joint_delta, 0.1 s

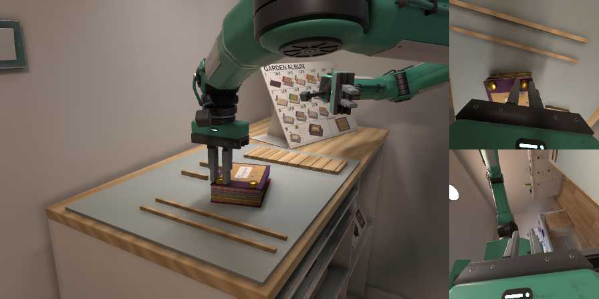R joints 62 35 -78 112 -26 52 5, 375 60 205, -58 81 0, 0 0 -100, 22. L joints 106 66 -120 109 91 -74 -39, 528 391 65, -1 0 -100, 99 16 -1, 18. Torso joints 640. Base. Camera 94 936 335, 59 -76 -29, -79 -61 0

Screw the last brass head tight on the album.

L499500502501497499240492 B500500500
